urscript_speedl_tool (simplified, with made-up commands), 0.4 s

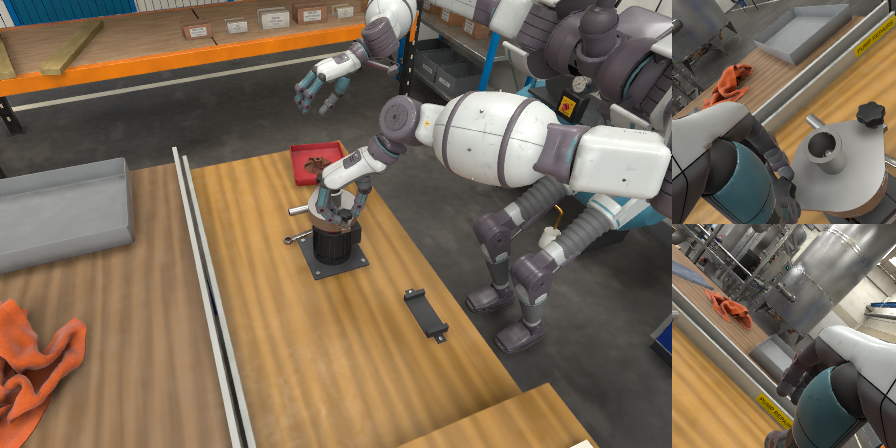R -49 570 1078, -44 89 -9, -75 -43 -51, 43, tips 21 26 153, 30 89 155, 6 90 155. L 29 625 712, 3 100 1, 99 -3 16, 20, tips 21 -36 153, 29 -76 155, 6 -77 154. Base. Camera 1528, 1 68 73, 100 -2 0

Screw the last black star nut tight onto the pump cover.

right: speedl(in_tool([0.000, 0.000, 0.000, 0.00, 0.00, 0.00]), a=5)
right: rq_move(164)
right: set_thumb([0.000, 0.000, 0.000])
right: set_index([0.000, 0.000, 0.000])
right: set_middle([0.000, 0.000, 0.000])
left: speedl(in_tool([0.000, 0.005, -0.002, -0.03, -0.03, 1.15]), a=5)
left: rq_move(244)
left: set_thumb([0.000, 0.000, 0.000])
left: set_index([0.000, 0.000, 0.000])
left: set_middle([0.000, 0.000, 0.000])
set_base([0.000, 0.000, 0.000])
